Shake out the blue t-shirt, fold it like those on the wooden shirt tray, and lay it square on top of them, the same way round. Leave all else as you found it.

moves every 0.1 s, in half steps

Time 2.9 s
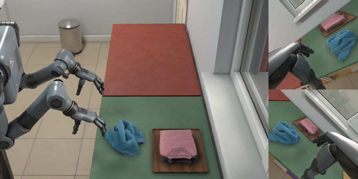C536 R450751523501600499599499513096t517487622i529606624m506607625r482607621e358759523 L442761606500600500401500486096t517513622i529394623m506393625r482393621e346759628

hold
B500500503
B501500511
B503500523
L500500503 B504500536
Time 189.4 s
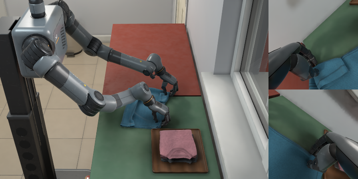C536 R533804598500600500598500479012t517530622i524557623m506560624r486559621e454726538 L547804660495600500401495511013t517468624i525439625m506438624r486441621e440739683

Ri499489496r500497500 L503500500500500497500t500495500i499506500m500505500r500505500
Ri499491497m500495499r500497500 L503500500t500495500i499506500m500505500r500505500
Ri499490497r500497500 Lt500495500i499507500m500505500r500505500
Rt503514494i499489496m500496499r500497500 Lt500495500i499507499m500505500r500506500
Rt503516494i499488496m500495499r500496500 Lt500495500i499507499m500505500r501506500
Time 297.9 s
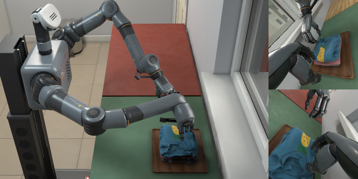C536 R551775543507600498525500597042t517518623i526576624m506577625r485577621e459725506 L536770590515598489441518579045t517484623i526422625m506422625r485422621e468684678

R453494512501496507500t500504500i500498500m500499500
R459500512501496507500t500499500m500499500
R462502509
R466502508501498504500t500499500m500498500r500499500
R469506508501498504500m500499500
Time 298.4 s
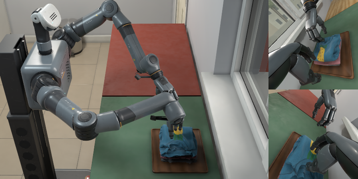C536 R540775546502600499522500598039t517519623i526574624m506575625r485575621e452724500 L536770590515598489441518579045t517484623i526422625m506422625r485422621e468684678

R472506508501498504500t500502500i500499500
R477506505501498504500t500501500
R484506504
hold
hold
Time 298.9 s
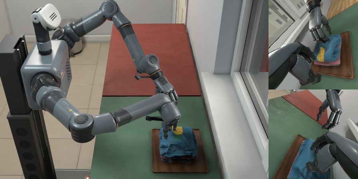C536 R535776547500600500520500598037t517520623i526573624m506574625r485575621e449725497 L536770590515598489441518579045t517484623i526422625m506422625r485422621e468684678

hold
R500506503500498500500
R498512504500496497500e499496499
R496520504499494496500
R494522506499494496500
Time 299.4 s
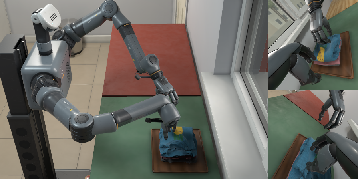C536 R534779548502600499517500599037t517520623i526573624m506574625r485575621e449724497 L536770590515598489441518579045t517484623i526422625m506422625r485422621e468684677

R496526507500494494500
R496524507500494494500
R496524504
R497524503499498499500
R499522501
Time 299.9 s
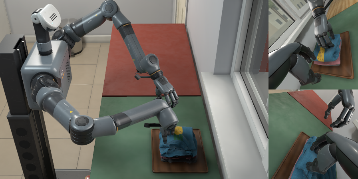C536 R534786549505600499513500599037t517520623i526573624m506574625r485575621e449727497 L536770590515598489441518579045t517484623i526422625m506422625r485422621e468684677

R499520501
R499518501
R500514500
R500510500i500501500
R500508500
